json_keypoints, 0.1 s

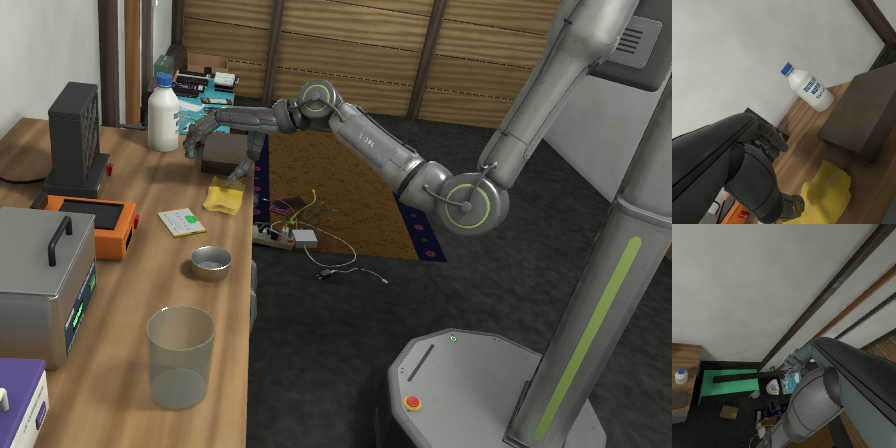R 673 -22 1725, 0 0 -100, 100 0 0, 114, tips 18 -13 147, 25 124 148, 5 125 149, -15 125 145, -33 123 122. L 640 449 862, 28 33 -90, -91 -20 -36, 70, tips 18 -12 148, 25 -100 149, 5 -99 149, -15 -100 145, -33 -103 130. Camera -11 1275 1365, 36 -79 -50, -85 -49 17
{"right": {"points": [673.5, -21.5, 1844.6, 606.1, -21.6, 1724.8, 740.3, -21.8, 1724.5], "thumb": [17.7, -12.7, 147.0], "index": [25.1, 124.1, 148.4], "middle": [4.7, 124.7, 149.1], "ring": [-14.9, 125.1, 144.7], "little": [-33.4, 123.0, 122.4]}, "left": {"points": [605.9, 409.4, 970.3, 599.2, 440.0, 846.1, 680.9, 457.8, 878.4], "thumb": [17.8, -12.1, 148.1], "index": [25.3, -99.5, 149.5], "middle": [4.7, -99.4, 149.4], "ring": [-15.1, -100.0, 144.9], "little": [-32.8, -103.1, 130.0]}}

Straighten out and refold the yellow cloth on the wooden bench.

{"right": {"points": [673.7, -21.7, 1844.6, 606.2, -21.8, 1724.8, 740.4, -21.9, 1724.4], "thumb": [17.7, -12.6, 147.0]}, "left": {"points": [606.3, 419.5, 974.9, 591.8, 448.1, 850.0, 682.2, 452.2, 876.0], "thumb": [17.9, -9.6, 148.0], "index": [25.3, -101.9, 149.4], "middle": [4.8, -101.2, 149.5], "ring": [-15.0, -102.2, 145.1], "little": [-32.7, -104.9, 129.9]}}
